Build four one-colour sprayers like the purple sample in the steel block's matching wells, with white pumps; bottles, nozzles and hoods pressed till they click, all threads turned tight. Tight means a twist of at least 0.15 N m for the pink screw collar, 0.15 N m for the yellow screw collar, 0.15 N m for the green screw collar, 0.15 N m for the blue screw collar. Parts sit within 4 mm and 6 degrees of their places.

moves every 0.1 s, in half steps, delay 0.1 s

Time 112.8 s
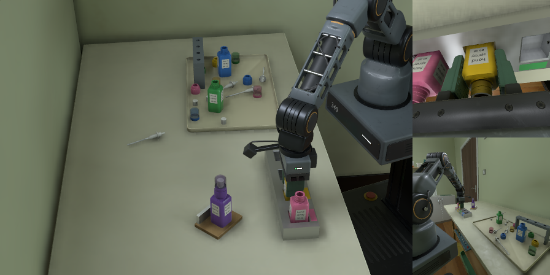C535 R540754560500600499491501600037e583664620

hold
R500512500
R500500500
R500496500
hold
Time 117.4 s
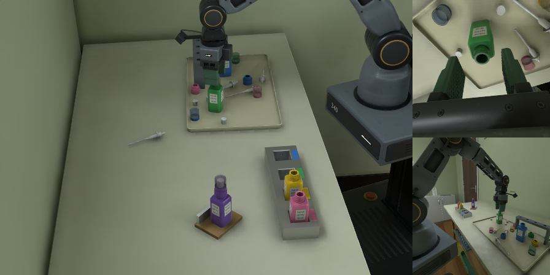C535 R498741663500600500528500596052e573653665

R499534502
R499552502
R499558502
R500552500
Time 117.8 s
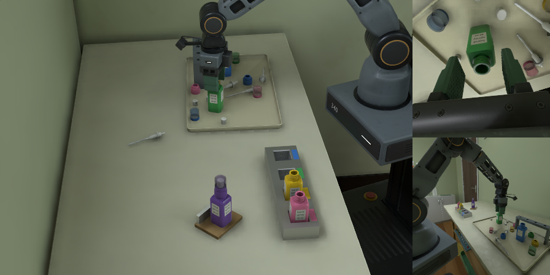C535 R497747663500600501529499596052e570655665

R500536500499500502500
R500518500
R502506501
hold
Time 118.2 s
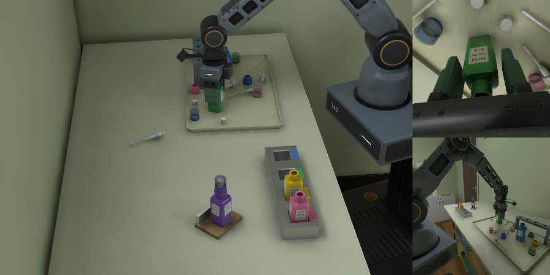C535 R497755663500600500529500596052e567657665

R500500500500500500460
R500500500500500500460
R500500500500500500460
hold
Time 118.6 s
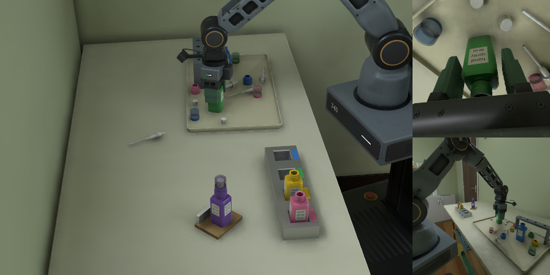C535 R498756663500600500529500596049e567657665

R500500500500500500460
R500500500500500500490
R500500500500500500490
R500500500500500500490
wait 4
R501474496500498500500
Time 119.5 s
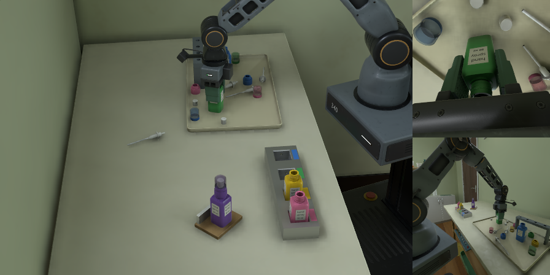C535 R498755663500600500529500596037e567657665

R506448487500496500500
R519436462500494500500
R535440435500490500500
R544448417500488500500
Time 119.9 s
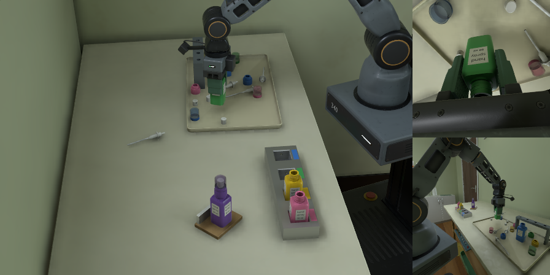C535 R500746658499600500525500597037e572654664

R548460409501488498500
R549472404501488498500
R550478402498488499500
R552482400498488499500
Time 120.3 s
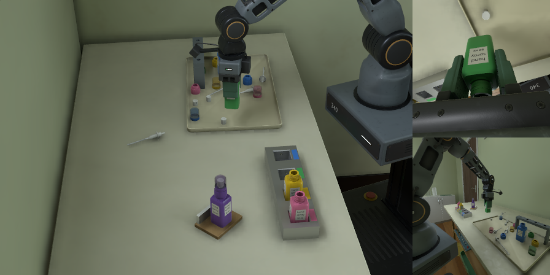C535 R510738638500600501516499599037e581649658

R552486400498490499500
R551490400500490500500
R551494400500488500500
R551498398499488498500
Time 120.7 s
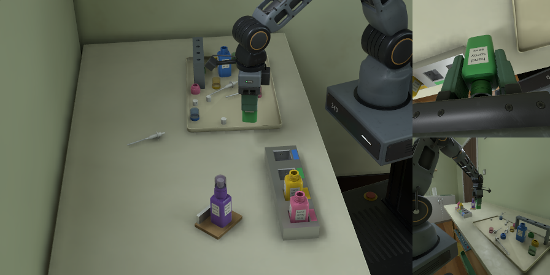C535 R520735617499600501509499600037e587647653

R553500398499488498500
R552506400498488499500
R551510400498488499500
R550520402500488500500
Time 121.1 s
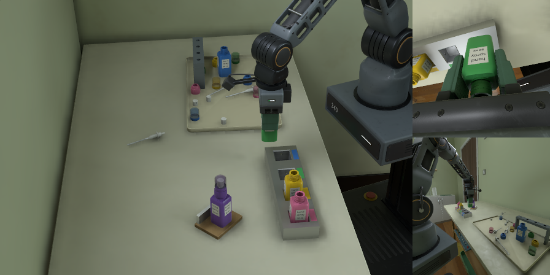C535 R531735596500600501500499600037e589648646

R546530409500490500500
R533540434498492499500
R516542463498494499500
R506530485
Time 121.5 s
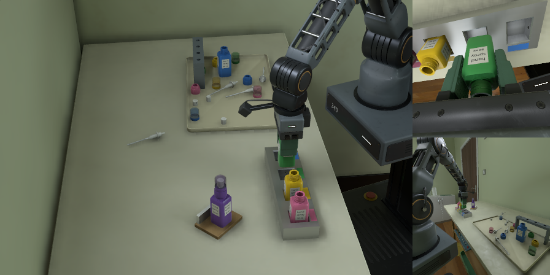C535 R539742580500600501493499600037e589652636

hold
hold
hold
hold
R500512500
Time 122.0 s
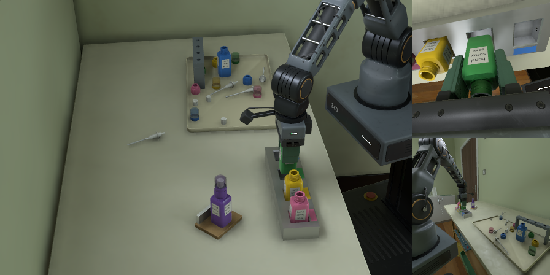C535 R540744579500600500492500600037e588653634

R502524501500498500500
R502538501
R499542502
R499540502498500501500
